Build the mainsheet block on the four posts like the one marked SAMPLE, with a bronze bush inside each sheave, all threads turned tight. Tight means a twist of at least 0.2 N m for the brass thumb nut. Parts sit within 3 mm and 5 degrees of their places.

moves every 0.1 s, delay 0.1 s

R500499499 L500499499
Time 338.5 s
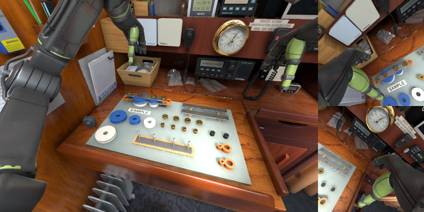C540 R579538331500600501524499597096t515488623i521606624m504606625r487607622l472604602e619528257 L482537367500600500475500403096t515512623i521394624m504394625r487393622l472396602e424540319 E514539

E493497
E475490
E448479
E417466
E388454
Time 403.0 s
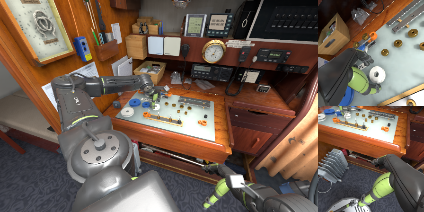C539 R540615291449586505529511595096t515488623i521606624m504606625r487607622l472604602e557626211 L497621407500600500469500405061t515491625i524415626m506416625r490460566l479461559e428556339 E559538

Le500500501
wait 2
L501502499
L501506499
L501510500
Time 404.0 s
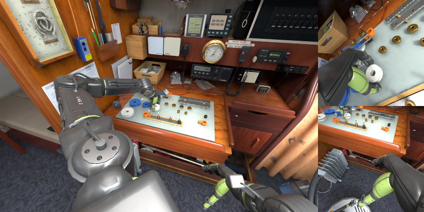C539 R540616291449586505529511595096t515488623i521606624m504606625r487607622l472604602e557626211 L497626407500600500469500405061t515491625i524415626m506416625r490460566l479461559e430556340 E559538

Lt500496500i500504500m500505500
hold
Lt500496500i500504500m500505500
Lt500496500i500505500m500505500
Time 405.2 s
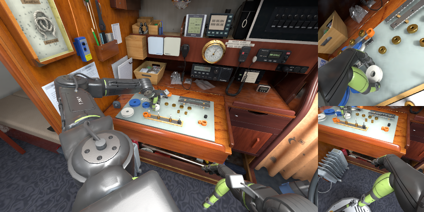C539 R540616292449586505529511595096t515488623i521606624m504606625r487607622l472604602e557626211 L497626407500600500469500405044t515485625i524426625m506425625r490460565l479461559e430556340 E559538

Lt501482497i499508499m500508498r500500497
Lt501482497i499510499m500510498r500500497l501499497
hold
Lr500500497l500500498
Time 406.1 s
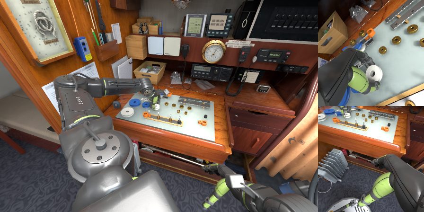C539 R540616291449586505529511595096t515488623i521606624m504606625r487607622l472604602e557626211 L497623407500600500469500405043t515484624i524426625m507426626r490460558l479460553e429556339 E559538

L511463484
L518467474t502482497r499499499l500499499
L524475465
Re500499501 L528484460e505504504
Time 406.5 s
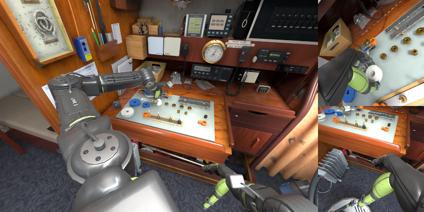C539 R540616292449586505529511595096t515488623i521606624m504606625r487607622l472604602e557626211 L502610399500600501469501405043t515484625i524426625m506426625r490459556l478459551e428555338 E559538

L530491459r500498499l500499500
L528497462
L523503467
L516508475
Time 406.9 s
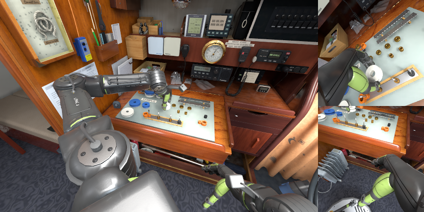C539 R540616292449586505529511595096t515488623i521606624m504606625r487607622l472604602e557626211 L514607383500600501469501405043t516484625i524426625m506426625r490457556l478458551e432556342 E559538

L511513484
L505518492
L502521497
L500520499
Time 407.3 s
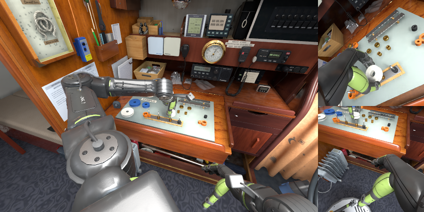C539 R540616292449586505529511595096t515488623i521606624m504606625r487607622l472604602e557626211 L518614377500600500469500405043t516484625i524426625m506426625r490457556l478458551e434556343 E559538

L500516499
L500509499
Lt500481497
hold
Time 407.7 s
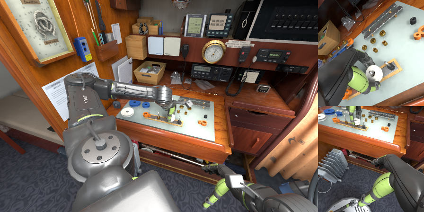C539 R540616292449586505529511595096t515488623i521606624m504606625r487607622l472604602e557626211 L518620377500600500469500405043t516484625i524426625m506426625r490457556l478458551e435556344 E559538

hold
L501499499
hold
L500501499
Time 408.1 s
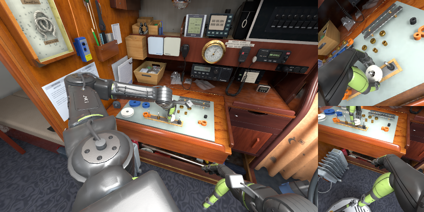C539 R540616292449586505529511595096t515488623i521606624m504606625r487607622l472604602e557626211 L518620377500600500469500405043t515484625i524426625m506426625r490457556l478458551e435556344 E559538

L500502499
L500504499
L500504499
L500504499500499500500
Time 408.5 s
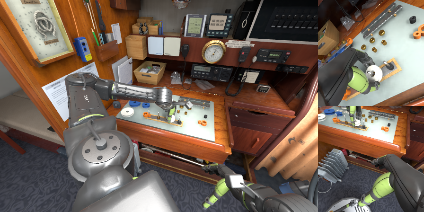C539 R540616292449586505529511595096t515488623i521606624m504606625r487607622l472604602e557626211 L518622377500600500469500405043t515484625i524426625m506426625r490457556l478458551e435556344 E559538

L500504499
L500504499
L501504500
L501502500
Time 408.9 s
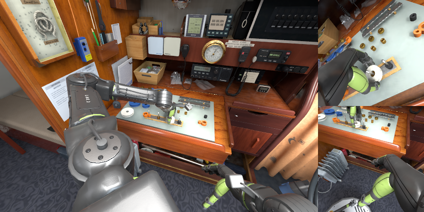C539 R540616292449586505529511595096t515488623i521606624m504606625r487607622l472604602e557626211 L518624377500600500470500405043t515484625i524426625m506426625r490457556l478458551e436556344 E559538

L500500499
hold
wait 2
Lt501490499i499504499m500505499
Lt499500500i500501500m500501500
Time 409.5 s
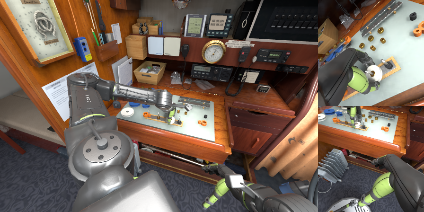C539 R540616292449586505529511595096t515488623i521606624m504606625r487607622l472604602e557626211 L518625377500600500470500405043t515484625i524426625m506426625r490457556l478458551e436556344 E559538

Lt500502500i500498500m500498500
Lt500504500i500496500m500496500
Lt500509500i500488500m500488500r500501502l500501501
Lt500520499i500478500m500478500r500504504l501502505
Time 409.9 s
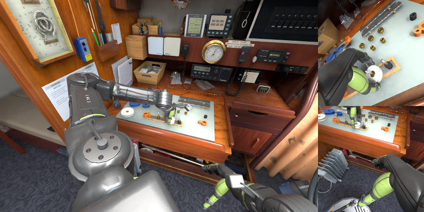C539 R540616292449586505529511595096t515488623i521606624m504606625r487607622l472604602e557626211 L518625377500600500470500405050t515488625i524423625m506423625r490457556l478458551e436556344 E559538

Lt500515500r500501505l500501503
Lm500489499r500501503l501502506
Lr500499505
hold
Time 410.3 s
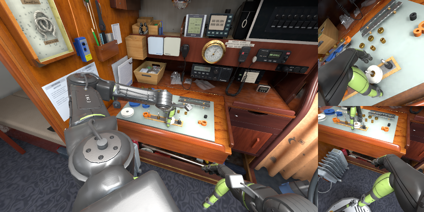C539 R540616292449586505529511595096t515488623i521606624m504606625r487607622l472604602e557626211 L518624377500600500470500405087t515504625i524403625m506403625r490459561l478460556e436556344 E559538

Ll500500502
Lr500500502
L500494499l500500501
L500485499r500501501
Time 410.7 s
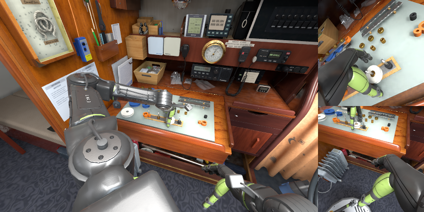C539 R540616292449586505529511595096t515488623i521606624m504606625r487607622l472604602e557626211 L518624377500600500470500405087t515504625i524402625m506403625r490459565l478461559e436556344 E559538

L499474499r500501501
L497463500500498500500
L486465503500497500500
Re500499501 L468477508500496500500e473501480
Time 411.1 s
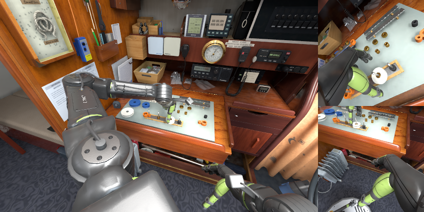C539 R540616292449586505529511595096t515488623i521606624m504606625r487607622l472604602e557626211 L517612378501600500471500404087t515504625i524402625m506403625r490460566l478461559e432555342 E559538

L454489512500496500500e466503471
L450495512500495500500
L450498512500495501500
L450500513500495501500
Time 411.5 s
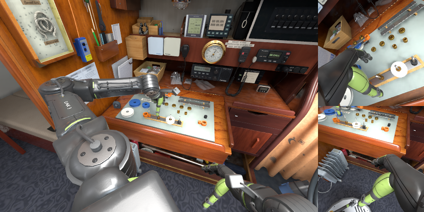C539 R540616292449586505529511595096t515488623i521606624m504606625r487607622l472604602e557626211 L498608383501600500478500402087t515504625i524402625m506403625r490460566l478461559e418556329 E559538

L451502513500495500500
L451504513500495500500e481503471
L452506513500495500500
L453509513501495500500
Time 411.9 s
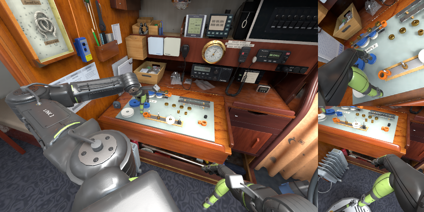C539 R540616292449586505529511595096t515488623i521606624m504606625r487607622l472604602e557626211 L476610389501600500485500401087t515504625i524402625m506403625r490460566l478461559e410557317 E559538

L455513512501495500500
L459517510500496501500
L469519508500496501500
L482519505500496500500
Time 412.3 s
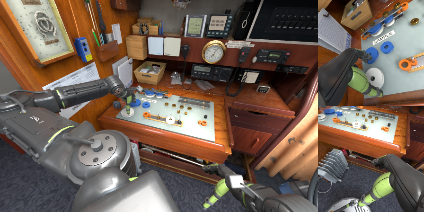C539 R540616292449586506529511595096t515488623i521606624m504606625r487607622l472604602e558626211 L457617394500600500492500400087t515504625i524402625m506403625r490460566l478461559e406556311 E559538

L494513502500497500500
L499505500
hold
hold
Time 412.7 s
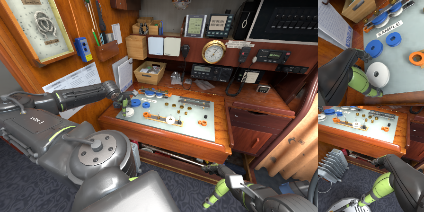C539 R540616292449586506529511595096t515488623i521606624m504606625r487607622l472604602e558626211 L454622395500600500495500400087t515504625i524402625m506403625r490460566l478461559e406557311 E559538

hold
hold
L502499500e500504500
L503499500
hold
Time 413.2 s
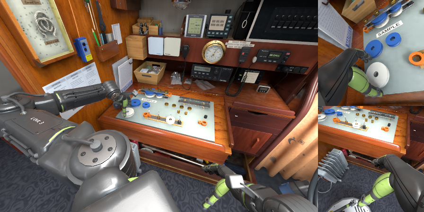C539 R540616292449586505529511595096t515488623i521606624m504606625r487607622l472604602e558626211 L454622395500600500495500400087t515504625i524402625m506403625r490460566l478461559e406558311 E559538

hold
L501503500
L501507500
L501510500
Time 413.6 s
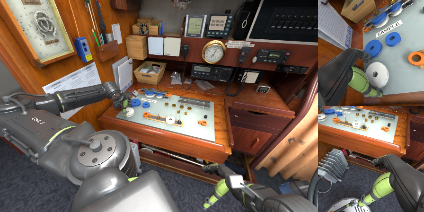C539 R540616292449586506529511595096t515488623i521606624m504606625r487607622l472604602e558626211 L454623395500600500495500400087t515504625i524402625m506403625r490460566l478461559e407558311 E559538

L502510499
L501506499
hold
hold
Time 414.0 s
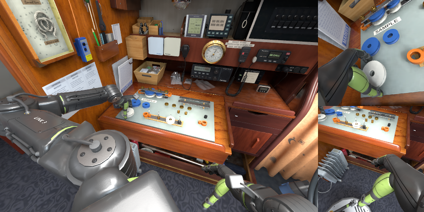C539 R540616292449586506529511595096t515488623i521606624m504606625r487607622l472604602e558626211 L454626395500600500495500400087t515504625i524402625m506403625r490460566l478461559e407559312 E559538

Lt500496500i500505500m500506501
hold
Li500505500m500505500
Lt500497500i500505500m500505500
Lt500497500i500505500m500505500
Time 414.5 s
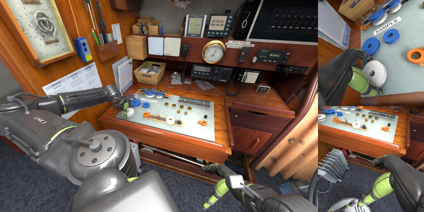C539 R540616292449586506529511595096t515488623i521606624m504606625r487607622l472604602e558626211 L454626395500600500495500400077t515500625i524408625m506408625r490460566l478461559e407558312 E559538

Lt500497500i500505500m500505500
Lt500497500i500505500m500505500
Lt500501500i500501500m501500500
Lt500494500i500502500m500502499r500500499
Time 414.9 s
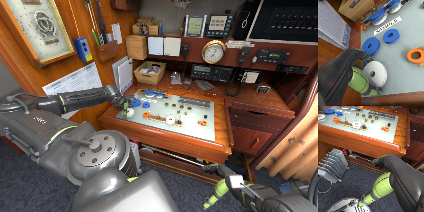C539 R540616292449586505529511595096t515488623i521606624m504606625r487607622l472604602e558626211 L454626395500600500495500400072t515499625i524413625m506413626r490460566l478461559e407558312 E559538

Lt501486501i500505500m500505499r500500497l501500497
Lt501481500i499508500m500508499
Lr500500497
Lt501483500i499510500m500510499r500500497l501499497
